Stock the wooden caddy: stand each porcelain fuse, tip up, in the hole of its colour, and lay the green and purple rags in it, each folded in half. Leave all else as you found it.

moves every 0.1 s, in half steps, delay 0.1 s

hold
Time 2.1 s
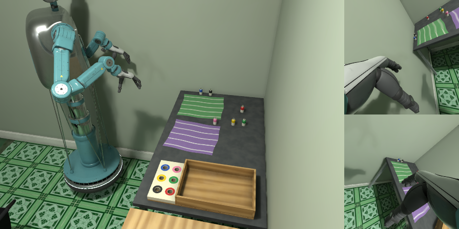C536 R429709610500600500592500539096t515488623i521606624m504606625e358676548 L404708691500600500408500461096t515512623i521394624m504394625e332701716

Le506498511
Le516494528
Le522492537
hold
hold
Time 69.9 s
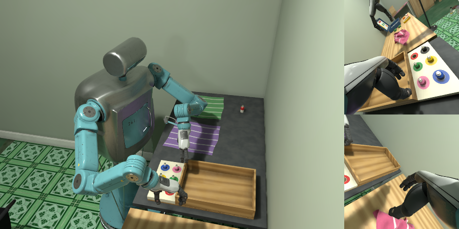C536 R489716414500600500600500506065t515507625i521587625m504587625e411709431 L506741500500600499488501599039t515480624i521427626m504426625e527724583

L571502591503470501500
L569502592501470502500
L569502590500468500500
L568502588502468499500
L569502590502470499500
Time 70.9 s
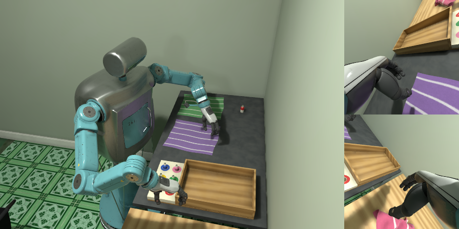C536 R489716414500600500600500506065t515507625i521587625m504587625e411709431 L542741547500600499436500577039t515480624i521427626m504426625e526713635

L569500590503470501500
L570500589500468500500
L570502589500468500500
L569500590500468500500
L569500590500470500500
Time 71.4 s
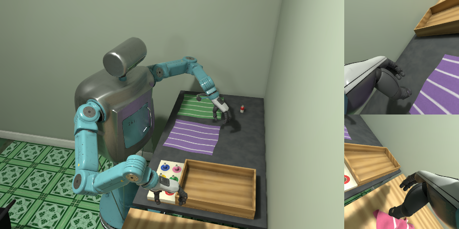C536 R489716414500600500600500506065t515507625i521587625m504587625e411709431 L561742571499600500417500555039t515480624i521427626m504426625e519696653

L569500590502470499500
L569500590502468499500
L569500590500468500500
L569500590500468500500
L569502590502468499500
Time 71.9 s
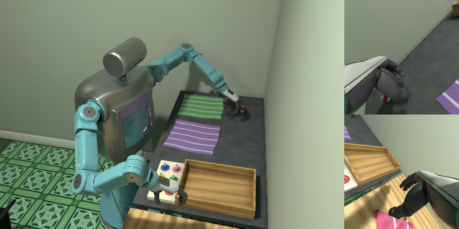C536 R489716414500600500600500506065t515507625i521587625m504587625e411709431 L579742595499600500405499530039t515480624i521427626m504426625e514677659

L568504588502468499500
L567510586500470500500
L563522582499470498500
L558534575501470497500
L547536560502474499500
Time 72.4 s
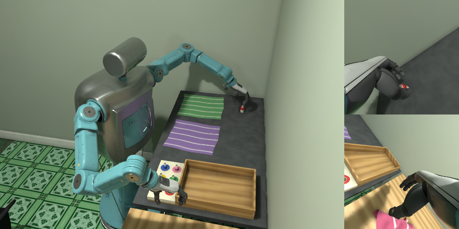C536 R489716414500600500600500506065t515507625i521587625m504587625e411709431 L596745617500600499400500502039t515480624i521427626m504426625e514677659

L532532543502482499500
L517522523502490499500
L507510510
L503502501
hold
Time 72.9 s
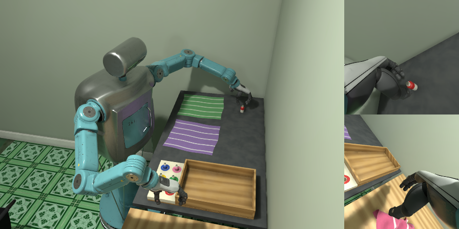C536 R489716414500600500600500506065t515507625i521587625m504587625e411709431 L602751625500600500400500490039t515480624i521427626m504426625e516686658

hold
L498526496t500497500i500503500m500503500
L495550494t500495500i500506500m500505500
L496550495m500505500
L499530498t500496500i500506500m500505500
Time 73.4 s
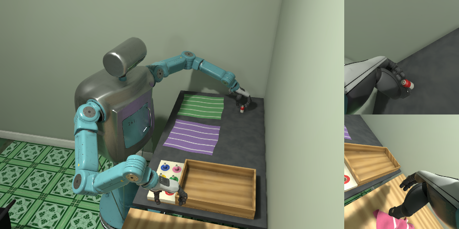C536 R489716414500600500600500506065t515507625i521587625m504587625e411709431 L602757624500600500400500490032t515477624i521431626m504429625e516689657

L500514500t500497500m500505500
Lt500497500
Lt500499500i500502500m500501500
Lt500495499i500505499m500502499
Lt500496500i500506500m500505500
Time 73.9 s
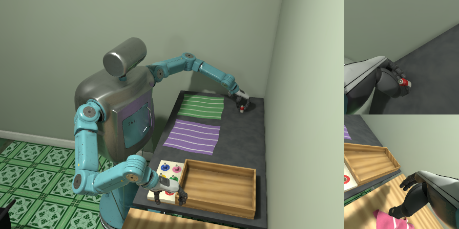C536 R489716414500600500600500506065t515507625i521587625m504587625e411709431 L602760624500600500400500490023t515473624i521436626m504434625e516692657

Li500505500
Lt500500501i500505500m500501500
Lt500498499i500501499
Lt501492498i500503498m500501499
Lt501490497i500503498
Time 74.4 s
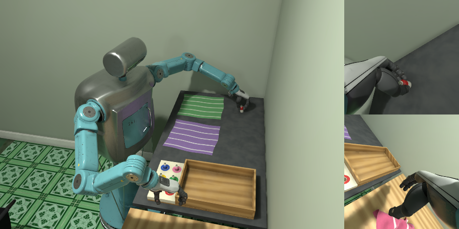C536 R489716414500600500600500506065t515507625i521587625m504587625e411709431 L602760624500600500400500490017t515471624i521441625m504437625e516692657

L500498500t500492498m501503499
L499492498i499505499m501504499
L499478498
L497460497500504500500
L490432487500514500500
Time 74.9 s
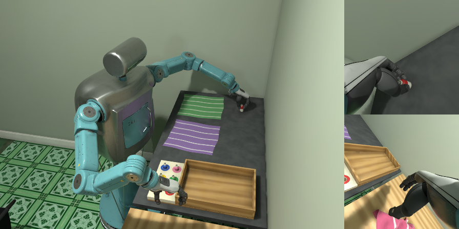C536 R489716414500600500600500506065t515507625i521587625m504587625e411709431 L602757624500600500400500490014t515469624i521442625m504437625e516690657

L481412471500524500500
L463422446500530500500
L446450423498532501500t501491498i500505498m500505498
L436478410498532501500t501490497i500506498
L432494408500530500500t501489497
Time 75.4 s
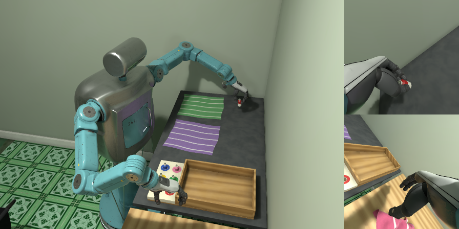C536 R489716414500600500600500506065t515507625i521587625m504587625e411709431 L593740611500600500401500514014t515468624i521442625m504437625e513675659

L432500406500528500500t501488497i500506498m500506498
L431500404499528503500
L433500403499530503500t501489497
L433500403498530501500
L433500405498528501500e521578478
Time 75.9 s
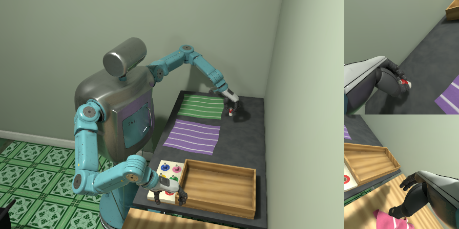C536 R489716414500600500600500506065t515507625i521587625m504587625e411709431 L575740586500600500408500540012t516467624i522443625m504437626e515680659

L432500406500528500500t501489497i499506498m501508497
L433500403500528500500
L433502403500528500500t501490497m500507497
L433502405500528500500t501491498i499504499
L432500406500530500500t500492498i500503499m500506498
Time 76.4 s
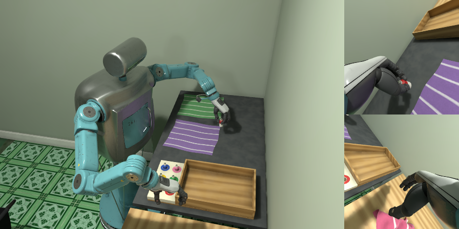C536 R489716414500600500600500506065t515507625i521587625m504587625e411709431 L557740561500600500421500562012t516468624i521444625m504438625e521702649

L431500404499530503500
L431500404499528503500
L432500406500528500500
L433500405500528500500
L433500405498528501500
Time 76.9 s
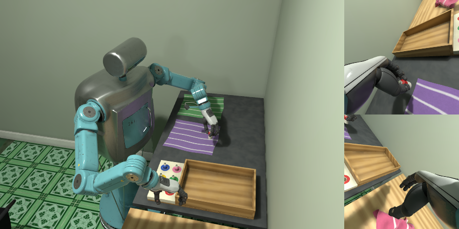C536 R489716414500600500600500506065t515507625i521587625m504587625e411709431 L538740536500600500440500580012t516468624i522444625m503438626e528718626

L432500406498528501500
L432500406500528500500
L433500403500530500500
L433500403498528501500e496500403
L432498406498528501500t500491497m501506497e491496406
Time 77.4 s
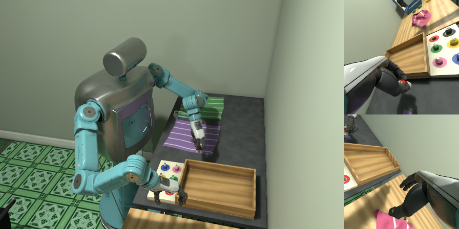C536 R489716414500600500600500506065t515507625i521587625m504587625e411709431 L520740511500600500463499593012t516468624i522444625m503438626e530724599

L432498408498528501500t500489497i499504499m501507497
L432500406498528501500t500488497i499505499
L432500406497528499500
L433500405497528499500
L433500405500528500500
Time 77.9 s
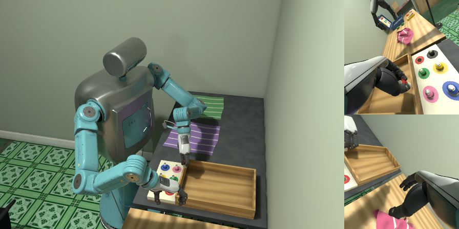C536 R489716414500600500600500506065t515507625i521587625m504587625e411709431 L502740486500600500488500599012t516467624i521444625m504438625e525722574

L434504407500530500500
L441520417498530501500e469474435
L450538432496528502500e484468455
L470544457496520502500e498472475
L488540477498512501500e502482490
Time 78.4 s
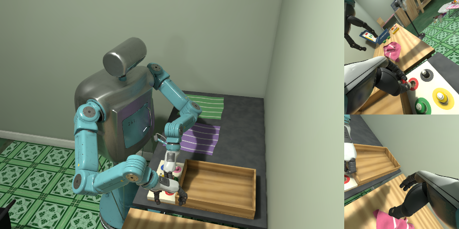C536 R489716414500600500600500506065t515507625i521587625m504587625e411709431 L487745464500600500514500599012t516467624i521444625m504438625e516715554

L496524491498506501500e504492498
L499508498
Lt499493497i500502499m500506497
hold
hold
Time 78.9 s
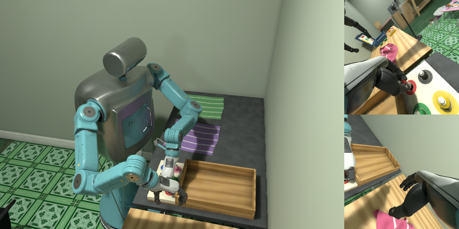C536 R489716414500600500600500506065t515507625i521587625m504587625e411709431 L486749463500600500518500598012t516468624i521444625m504438625e517713553

L503508501t499492498m501506498
L503518501e505496502
L502518499e507492501
L503514497e505490498
L502518499e504494498
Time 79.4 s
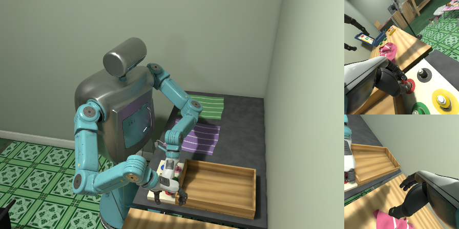C536 R489716414500600500600500506065t515507625i521587625m504587625e411709431 L486752462500600500518500598012t515468624i521444625m504438625e518712553

L501522502e503496501
L501520502e503498501
L500516500e502496499
L500510500e502496499
hold
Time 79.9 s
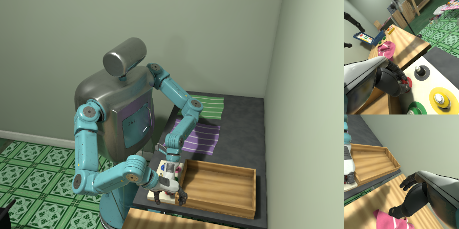C536 R489716414500600500600500506065t515507625i521587625m504587625e411709431 L486757462500600500518500598012t515468624i521443625m504438626e518711553

hold
hold
Lt500496499i500501500m500504499
L500498500t500501500i500501500m500501500
Li500499500m500499500
R503500501 L500496500i500500499m500500499
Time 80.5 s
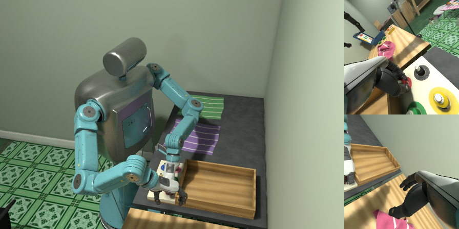C536 R489716414500600500600500506065t515507625i521587625m504587625e411709431 L486757462500600500517500598013t515468624i522443625m504437626e518711553

R509504511 L501490502i500499500m500500499
R520510524500498500500 L501480502t500501500i500498500m500499500
R534518542500494500500 L501466502500502500500t500508500i500489500m500493500
R543524553500492500500 L503456501500506500500t500513500i500483500m500487499
R543526553500494500500 L505452506500518500500t500514500i500483500m500488499
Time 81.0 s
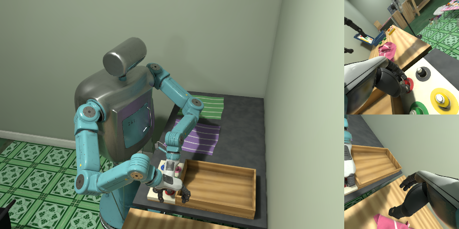C536 R493718419500600500600500508065t515507625i521587625m504587625e414710433 L486753463500600500518500598019t515471624i522439625m504434626e519709553

R542524549500494500500 L508452514500530500500t499500500i500498500m500501500
R539522548500494500500 L511452519500536500500t500501500i499498500m500500501
R539522548500494500500 L512454523500536500500t500505500i499494500m500495500
R538522546500494500500 L514460527500536500500t500513500i500486500m500487500
R538522546502494499500 L518464531500536500500t500512500
